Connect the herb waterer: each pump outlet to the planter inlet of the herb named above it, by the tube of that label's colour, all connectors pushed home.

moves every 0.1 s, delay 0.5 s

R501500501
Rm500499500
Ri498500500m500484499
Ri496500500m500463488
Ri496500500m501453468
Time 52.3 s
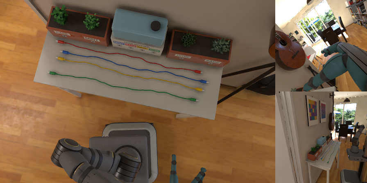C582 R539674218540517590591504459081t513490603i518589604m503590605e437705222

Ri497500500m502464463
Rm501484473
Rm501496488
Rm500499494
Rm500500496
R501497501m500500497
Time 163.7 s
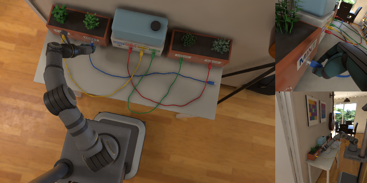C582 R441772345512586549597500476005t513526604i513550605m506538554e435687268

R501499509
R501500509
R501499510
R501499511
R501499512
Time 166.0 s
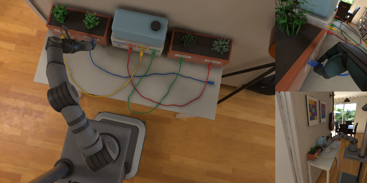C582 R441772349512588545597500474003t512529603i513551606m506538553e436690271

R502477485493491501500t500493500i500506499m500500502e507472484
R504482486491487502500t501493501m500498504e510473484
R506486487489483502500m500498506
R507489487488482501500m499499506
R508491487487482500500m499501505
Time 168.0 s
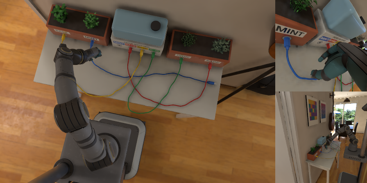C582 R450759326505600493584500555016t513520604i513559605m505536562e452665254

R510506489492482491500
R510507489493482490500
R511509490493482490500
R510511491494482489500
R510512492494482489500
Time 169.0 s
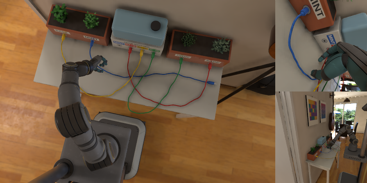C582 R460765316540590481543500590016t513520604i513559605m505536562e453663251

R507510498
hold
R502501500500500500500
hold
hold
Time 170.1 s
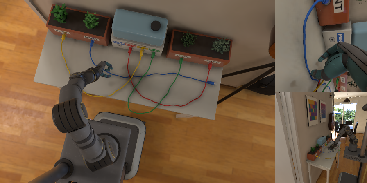C582 R466774312553584486526500596015t513520604i513559605m505536562e450666255

R506508498t500501500i500499500m500500501
Rt501508498i501492498m500500499
Rt499495501i499504501m500500501
Ri499503501
hold
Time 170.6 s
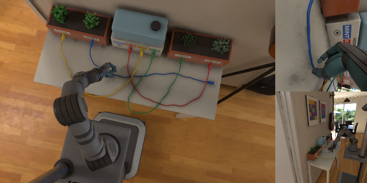C582 R471780312552583481535500594004t513527604i513552605m505536562e449670260

hold
Rt500501501i500499501
Rt500504500i500496500
Ri501495500
Rt500505500i501493500
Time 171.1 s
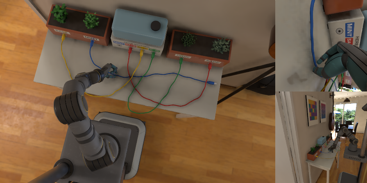C582 R472781311552583481535500594005t512526604i513552605m505536562e449670261

hold
Rt500504500i501493499
Rt500504500i501492498
Rt500505500
Rt500505500i501493498
Rt500503499i501495498
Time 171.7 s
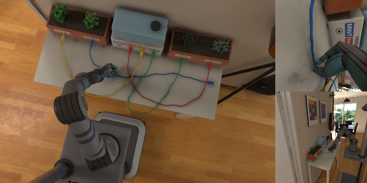C582 R472781311552583481535500594000t512530604i513548606m505536562e449670261

R500500500t501507498i502490497m500500499
R496499500500499500500t501512496i502486495m500500497
R489498499500497500500t501515495i502485494
R480498499500495500500i503485494m500500497
R472498499500492500500t500511496i501488495m500500497
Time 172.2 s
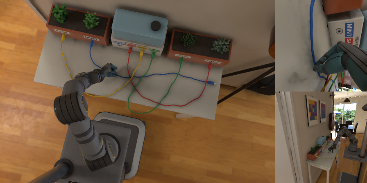C582 R472781311552583481535500594000t513532605i514546606m505536562e449670261

R466500499500491500500t500510496i498489495
R463499499500490500500t501506498i500492497m500500497
R462499498500490500500
R462500498500490500500
R464500498500490500500
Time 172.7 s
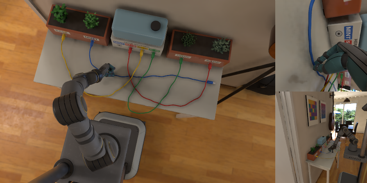C582 R467781311552583483531500595000t513534605i516543606m505537559e447670260

R468501498500491501500
R475501499500493501500m500500501
R483501499500495501500
R491501500500497500500
R497500500
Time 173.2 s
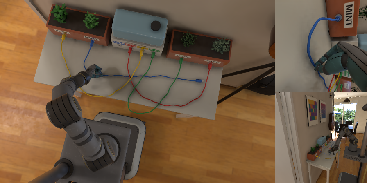C582 R452781311555583490517500598000t511534605i514543606m505537556e443670258

hold
hold
R501499500
Rt502501499i500498499m500500501
R501498500t502492500i499508500m500500504
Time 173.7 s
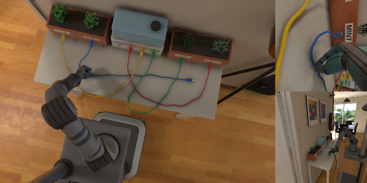C582 R441781310555583496507500600000t511534605i514543606m505537556e440671257

R500497501t502487500i499516500m500500505
R498493501t501487500m500500505
R496488501m500500502
R499479501m500500501
R506473501
R524472502
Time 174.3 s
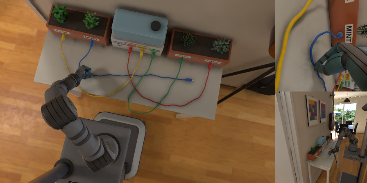C582 R441781310555583496507500600000t512530604i514546605m505536559e440671257

R541477502
R555481503
R560484503
R562485503
R562486503
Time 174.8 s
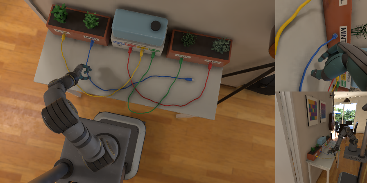C582 R441773311555583496507500600015t512520604i513559606m505536562e444666252

R563487502
R563488502
R563489500
R563490499
R563492497
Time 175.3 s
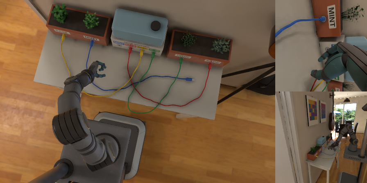C582 R462766312555584496507500600016t512520604i513559606m505536562e453660246

R563493496
R563494495
R563495493
R564497492500499500500
R563498492
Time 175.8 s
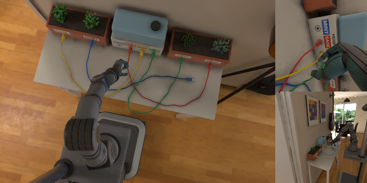C582 R490760313555584496507500600016t512520604i513559606m505536562e462657241

R563499492
R563500492
R561504492
R558509493500500499500
R548516495
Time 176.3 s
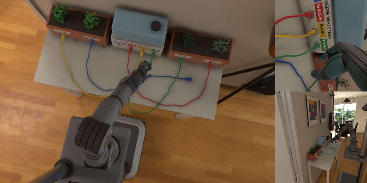C582 R518758310555584496507500600016t512520604i513559606m505536562e470657241

R537520496
R524520497
R515516498
R507510500
hold
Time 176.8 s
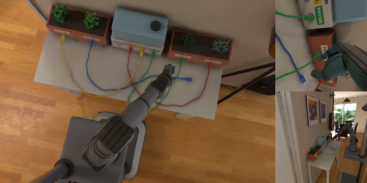C582 R548760307555584496506500600016t512520604i513559606m505536562e489663242

hold
R500500500
hold
R501501500
R503504503500501500500
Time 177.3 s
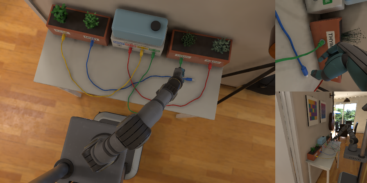C582 R557767306555583497506500600016t512520604i513559606m505536562e497668243

R507510505
R512517504500503500500
R516523501500504500500
R518525499500504500500
R517525499
R514521498
R510515499
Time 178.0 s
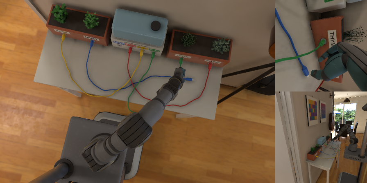C582 R559769307555583496507500600016t512520604i513559606m505536562e499670246

R506508500
hold
hold
hold
R500500500t500503500i500497500
